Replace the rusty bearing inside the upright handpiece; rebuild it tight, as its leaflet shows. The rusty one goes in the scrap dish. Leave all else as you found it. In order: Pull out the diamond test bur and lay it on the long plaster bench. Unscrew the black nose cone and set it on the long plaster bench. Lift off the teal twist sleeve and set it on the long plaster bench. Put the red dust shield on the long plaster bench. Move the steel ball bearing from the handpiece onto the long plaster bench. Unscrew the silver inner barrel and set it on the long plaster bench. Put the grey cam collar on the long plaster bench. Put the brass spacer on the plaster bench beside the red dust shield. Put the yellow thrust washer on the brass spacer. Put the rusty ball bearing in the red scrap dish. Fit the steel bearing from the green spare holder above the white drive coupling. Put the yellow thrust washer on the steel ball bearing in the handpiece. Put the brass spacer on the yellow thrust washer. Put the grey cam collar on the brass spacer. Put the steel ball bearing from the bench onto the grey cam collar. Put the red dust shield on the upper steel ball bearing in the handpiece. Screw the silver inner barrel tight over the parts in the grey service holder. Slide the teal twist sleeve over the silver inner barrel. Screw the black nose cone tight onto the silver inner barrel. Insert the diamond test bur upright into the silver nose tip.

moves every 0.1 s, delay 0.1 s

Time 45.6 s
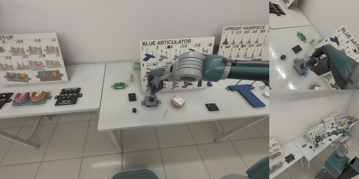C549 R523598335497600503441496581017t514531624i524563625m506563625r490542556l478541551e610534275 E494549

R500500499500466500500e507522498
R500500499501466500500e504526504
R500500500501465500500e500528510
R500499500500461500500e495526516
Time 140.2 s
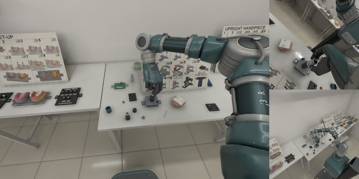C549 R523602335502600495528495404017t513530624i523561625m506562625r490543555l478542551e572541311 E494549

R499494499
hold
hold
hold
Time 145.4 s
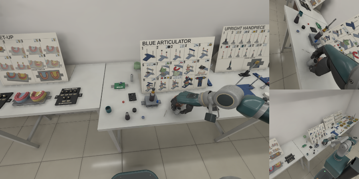C549 R555623319496600503422495562024t514526624i524565625m506565625r490543555l478542551e624561239 E494549

R499492499t501500500l501497504
R499486499r500499507l501499504
R499480499r500500504
R499479499r500500503l500500502
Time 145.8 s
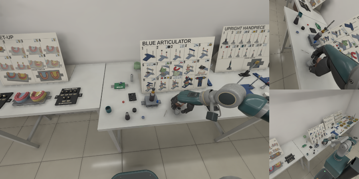C549 R555619319496600503422495562028t515525624i524568625m507568625r490541560l478540554e624561238 E494549

R499481499r500500502l500500502
R497481501t500504500i500497500m500495500r500499504l501499504
R492479503500499500500r500499503
R484474506500496500500t500504500i500497500m500495500
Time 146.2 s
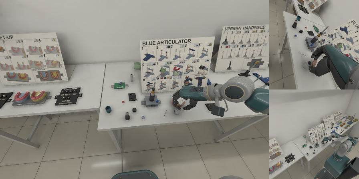C549 R554610319496600503422495562024t515526624i524566625m507566625r490540565l478539558e624561239 E494549

R475466511500494500500t500504500i500497500m500497500
R469462515500492500500t500501500i500499500m499500500
R467464516500491500500t500503499i499499500m500498499r500500499l500500499
R466468517500491500500t500501500m500499500r500501500l500501500
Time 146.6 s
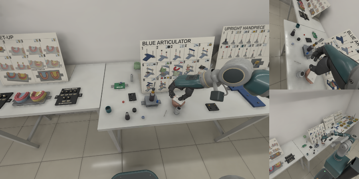C549 R544596324496600502416495554018t515530624i524564625m506563625r490540566l479539560e622552255 E494549

R466471516500492500500t500501500l500501500
R467475515501492500500t500505499i500498499m500498499r500500499l500500499e484476535
R467478515501492500500t501510497i500496499m500495498r500500497l500500497e482476533
R472486513500493500500t500499500i500502500m500501500r500499500l500499500
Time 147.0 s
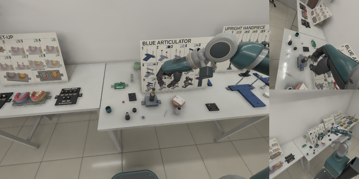C549 R530584332496600502410495543013t515533623i523562624m506560625r490540565l478539559e615541271 E494549

R481496509500495500500t500499500i500501500m500500501
R491509504t500502500i500499500m500499500r500500499l501500499
R497520500t501507498i500496499m500496498r500500497
R499527499
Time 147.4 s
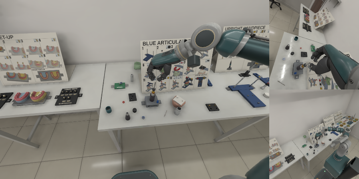C549 R523583335496600502407496538011t515535623i523563624m506560625r490540565l478539559e612539276 E494549

R499528499t499494502i500501501m500504501r500500502l500500502
R499526499t499492503r500500502l500500502
R499520499500499500500t499491503r500500502e501504500
R499513499t500497501r500500501l500500501
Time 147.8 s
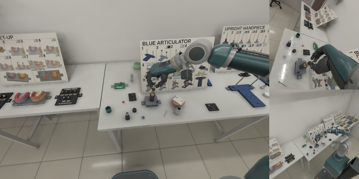C549 R523595335496600502407495538011t515534624i523561625m506560624r490540565l479539558e612543277 E494549

R499509499l500500501
R499506498t500507499i500496500m500496500
R499503499t500507500
R499501499i500496500m500496500
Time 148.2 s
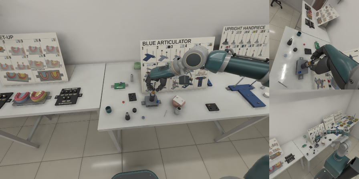C549 R523600335496600501407495537011t515534624i523560625m506560625r490540566l478539559e612543277 E494549

Rt500499500m500501500
Rt501505498m500499499
Rt501510497i499497499m500497499r500501498l501500498
Rt501512496m500496498r500500497
Rt501509497m500497499l501500497
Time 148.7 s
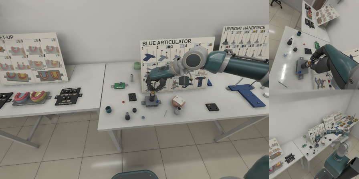C549 R523600335496600502407495537009t515535625i524559625m506559625r490540565l479539559e612543277 E494549

Rr500500497
R499498499t500507498r500500497l500500498
R499495499t500508498l500500498
R499491499r500500497l500501498
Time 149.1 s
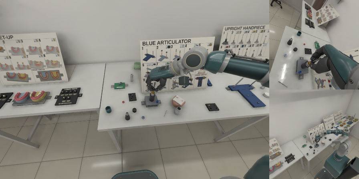C549 R523600335496600501407495537008t515535624i523559625m507559625r490540561l479539556e612543277 E494549

R499488499i500496499l501501498
R499484499t501509497r500501497l500501498
R499480499l500501498
R499478499m499496498
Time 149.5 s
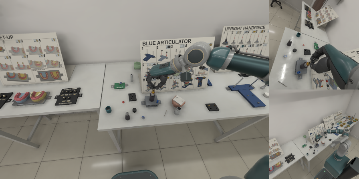C549 R523594335496600502407495537008t515536624i524558625m507559625r490540558l479540553e612542277 E494549

R498478499t501509497i499496498r500501499l500501498
R498480499r500501499e499493499
R499482499t500510497e500494498
R501486499500501500500t500510497m500496499r499501499e501497497
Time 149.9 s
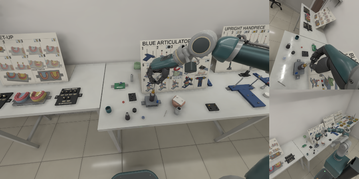C549 R523586335495600502407495537007t515536624i524558625m506558624r490541557l478542551e611540276 E494549

R506492500i499496499r499501499e503501495
R512498501500502500500m500495498e505503492
R519503502500503500500r500501499
R527509503500504500500
